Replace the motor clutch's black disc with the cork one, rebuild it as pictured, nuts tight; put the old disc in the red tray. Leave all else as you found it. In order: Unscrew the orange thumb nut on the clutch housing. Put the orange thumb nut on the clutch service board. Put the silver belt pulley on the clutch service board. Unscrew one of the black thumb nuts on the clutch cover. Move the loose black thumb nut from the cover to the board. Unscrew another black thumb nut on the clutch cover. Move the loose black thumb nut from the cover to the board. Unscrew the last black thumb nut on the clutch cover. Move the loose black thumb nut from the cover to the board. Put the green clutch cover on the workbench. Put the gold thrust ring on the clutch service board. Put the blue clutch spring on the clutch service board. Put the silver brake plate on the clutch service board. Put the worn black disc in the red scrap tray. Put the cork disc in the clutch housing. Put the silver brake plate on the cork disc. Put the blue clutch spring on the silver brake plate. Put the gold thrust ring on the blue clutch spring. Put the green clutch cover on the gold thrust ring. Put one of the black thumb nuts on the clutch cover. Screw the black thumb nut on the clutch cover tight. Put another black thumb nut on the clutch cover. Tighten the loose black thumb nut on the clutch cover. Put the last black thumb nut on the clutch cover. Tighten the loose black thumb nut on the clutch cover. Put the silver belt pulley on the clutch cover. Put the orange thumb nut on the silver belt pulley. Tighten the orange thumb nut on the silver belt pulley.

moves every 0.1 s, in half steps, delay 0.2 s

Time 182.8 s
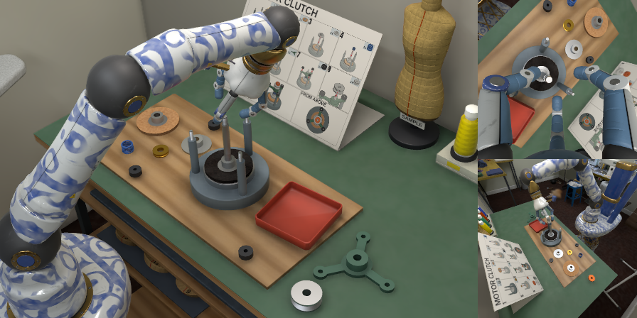C541 R486721535459587525550498587055t500464647i531517646m469517647e449655468

R500564500
R500564500
R500564500
R500562500
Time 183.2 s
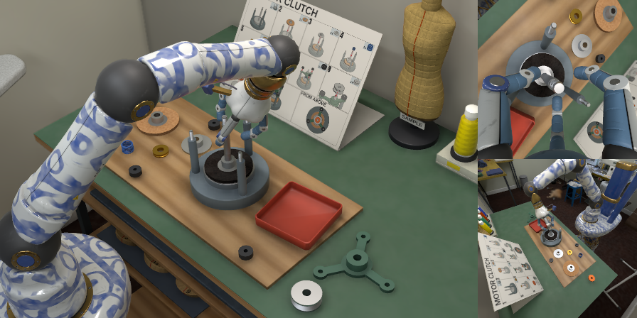C541 R486736535458587525550499587055t500464647i531517646m469517647e453658469

R500552500
R500540498e515514495
R500526498
R498520500
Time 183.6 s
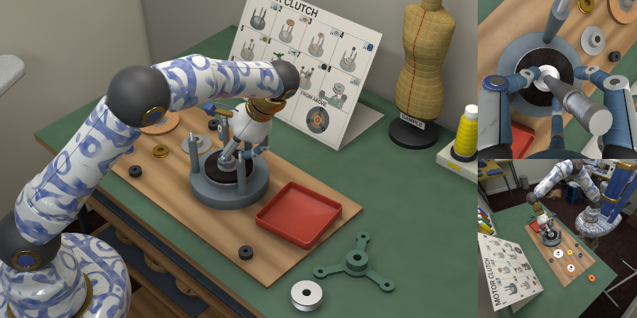C541 R486748535459588525550498587053t500464647i531517646m473517645e456661469

Rt500505500i496498500m499498502
Rm497498503
Rt500505500i496498500m497498504
Rt500499500i496498501m497498504
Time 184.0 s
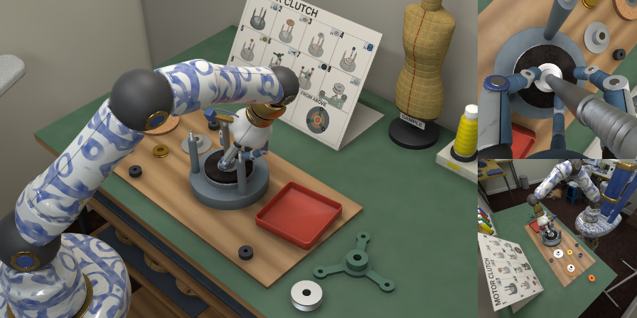C541 R486749535460588526550498587043t500467647i528516646m482515643e457662469

Ri496498500m497498503
Ri496498500m498498503
Ri495497500m498498503
Ri495498500m498498503
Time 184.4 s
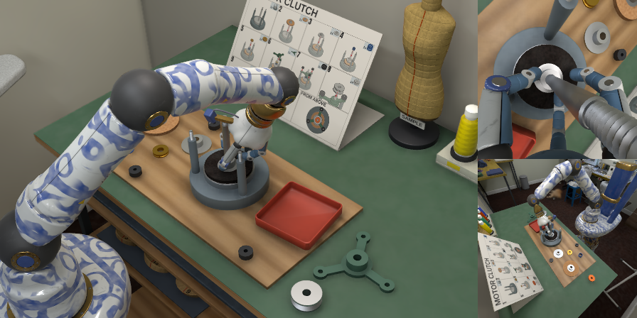C541 R486750535460588526550498587038t500465647i524514647m486512644e457662469

Ri495498500m498498503
Ri495497500m499497503
Ri495497500m499497502
Ri495497500m500497502
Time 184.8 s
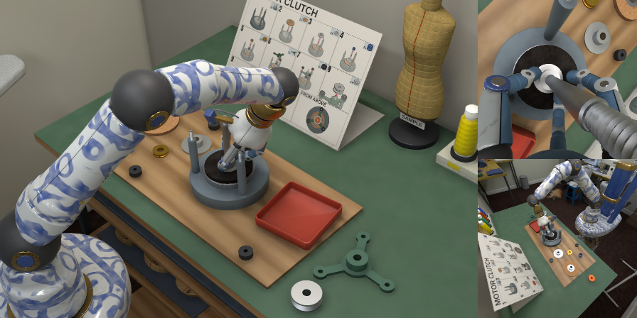C541 R486750535459588525550498587032t500465647i519511647m489510645e457662469

Ri495497500m500497502
R498502500i495497500m500497502
Ri495497500m496500502
Ri495497500m496500501
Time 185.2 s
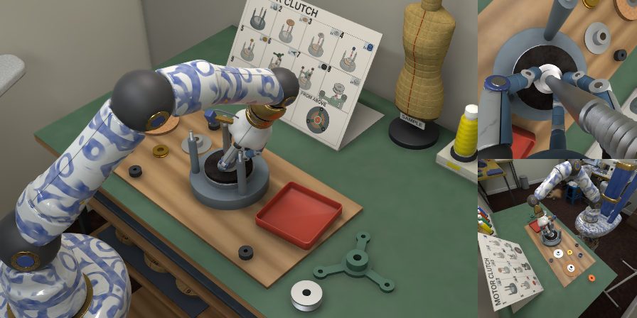C541 R486750535459588525550498587024t500465647i513508647m492507646e457662469

Ri495497500
Rt500504499i496497497m502497499
Rt500510497i490494493m509493495
Rt500515495i485491489m514490491
Ri485490490m514490491
R500502500i489490492
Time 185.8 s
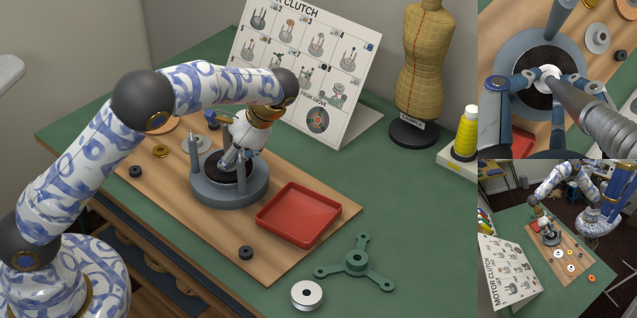C541 R486750535459588525550498587019t500467646i507507646m493506645e457662469

hold
R498504500
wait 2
R500490500
R500474500i491489492m512489491
R498462500
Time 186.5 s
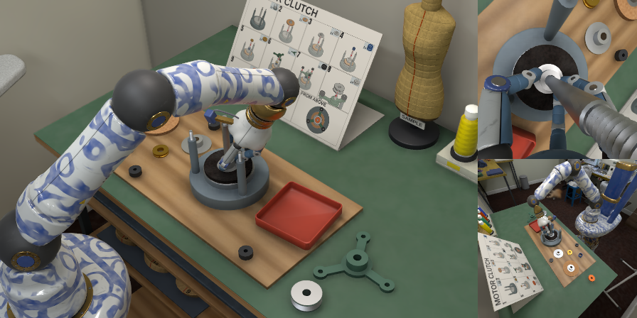C541 R486750535459588525550499587018t500467646i507506645m494506645e457662469

R498458500
R498456500
R498456500
R498458500
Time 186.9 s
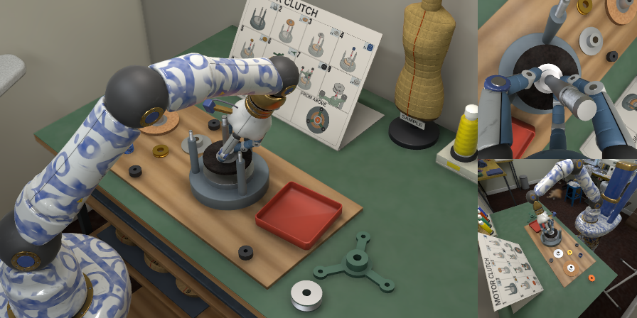C541 R486742535459588525550498587018t500467646i507506645m494506645e454659468

R498458500
R500458500i491489493m511488491
R500458500
R500458500
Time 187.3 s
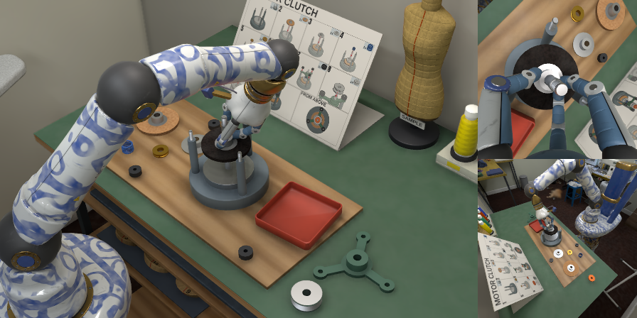C541 R486732535459588525550498587018t500467646i507506645m494506645e452657468

R498458500
R498460500i494490495m509490493
R498458500i492489494m511489492
R500458500
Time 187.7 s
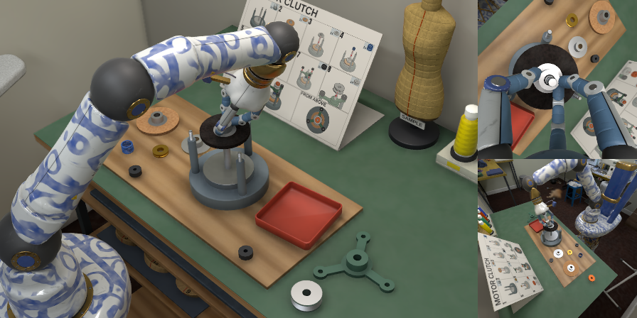C541 R486724535459588525550498587018t500466646i507505645m494505645e450656468

R502460498t500513496i495491495m508490493
R511458489500502502500t500511497i496492496m506491495
R524458476500506502500t500513496i494492495m507490493
R548472458500508500500t499516495i492491494m509489493
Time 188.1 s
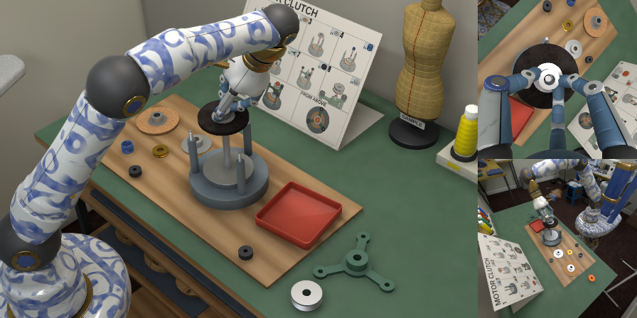C541 R487714534459588525550498586018t500466647i508505646m495505645e449655468

R570488442500508500500i492490493m510489492
R581496431500510500500
R581502431500510500500i492490494m509489492
R577518433498512500500
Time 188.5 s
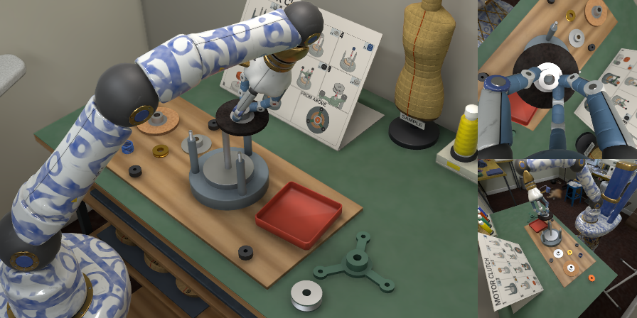C541 R500711523461587529556498583018t500466647i508504645m495505645e454659465

R572536437498512500500
R561558446500512500500
R548576458500512500500
R535590471500512498500
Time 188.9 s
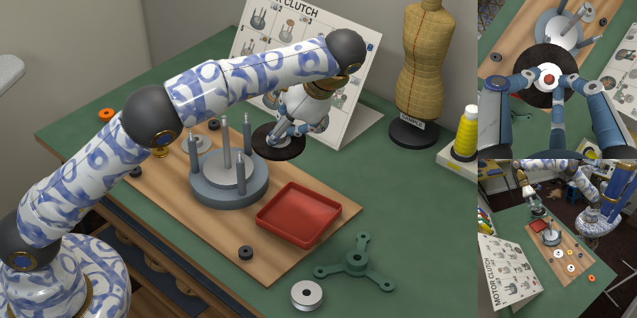C541 R516719509463587532563499577018t500466647i508504646m495505645e463667461

R522598480500512498500i493491494
R513596485498512500500e514516479
R507588491498512500500
R502566496500510500500
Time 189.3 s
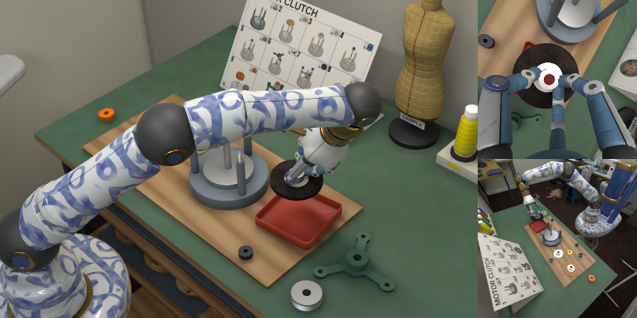C541 R522740504466587535570499571018t500466647i508504646m495505645e467672457

R500540498500508500500i494491495m509488492
R500518498
hold
hold
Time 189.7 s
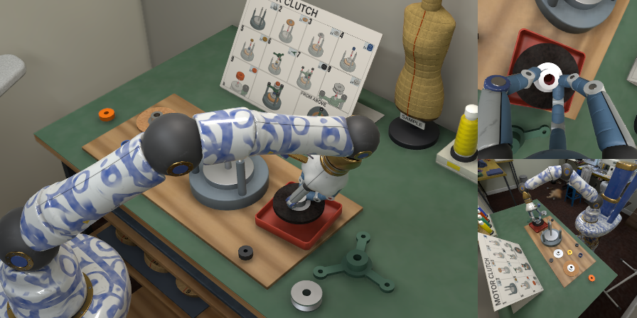C541 R522751503468587537574499567018t500466647i508504646m495504645e469673455

hold
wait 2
R501510508i495491495m508488492
R501524512
R501534508
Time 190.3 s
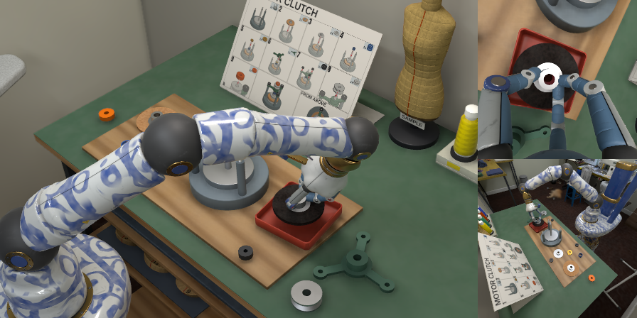C541 R523751503468587537574499567018t500466647i508504646m495504645e469674456

R500536502
R500528500
R498518500
R498510500i496491496
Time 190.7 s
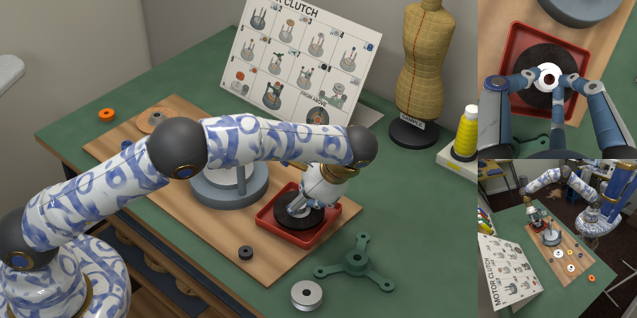C541 R523759505468587537574499567018t500466647i508504646m495504645e471677456

R500502500
hold
hold
Rt500512496i496494497m507492494
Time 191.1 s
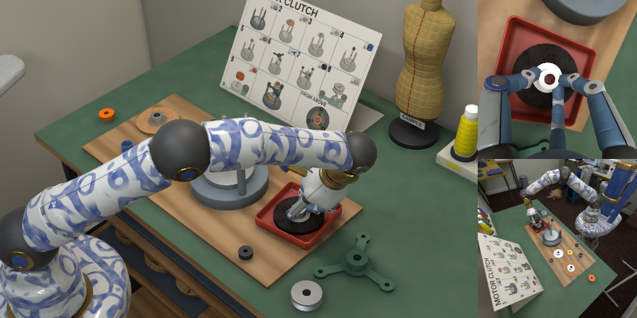C541 R523760505468587536574499567018t500466647i509504646m495504645e471677456

R500498500t500504499i499498499m502497498
R500496500t500499500i501500500m499500500
R500494500t500499500i501500500m499501500
R500490500t500498500i502501500m498501500
R500490500t500498500i503501500m498501500
R500490500t500495500i507504500m493503500
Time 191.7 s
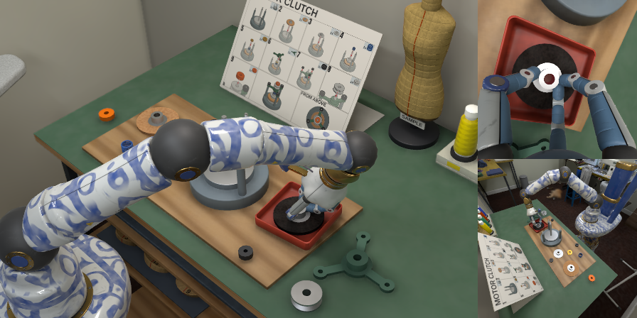C541 R523760505468587536574499567021t500464647i510506646m494506645e471677456

R500490500t500490500i516509500m482509501
R500490500t500493500i518511501m479511502
R500490500t500497500m482509502
Rt500502500i508505500m490505501
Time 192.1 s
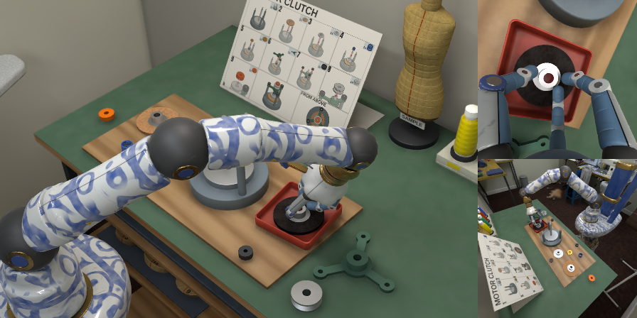C541 R523757505468587537574499567047t500455647i523513647m480513646e470676456

Rt500503500
R500498500t500504500m498501500
Rt500505500
Rt500505500
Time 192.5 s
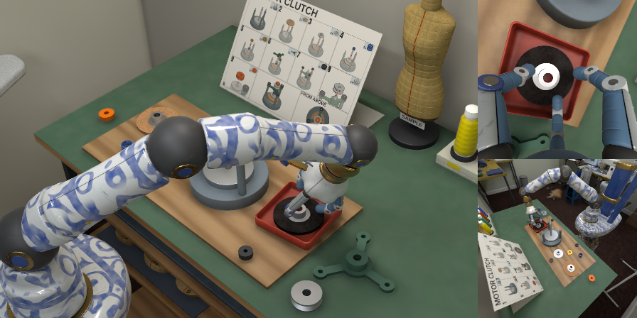C541 R523756505468587537574499567059t500458647i530518647m470517647e470676456

Rt500505500
R498490500
R498474500500498498500
R498450502
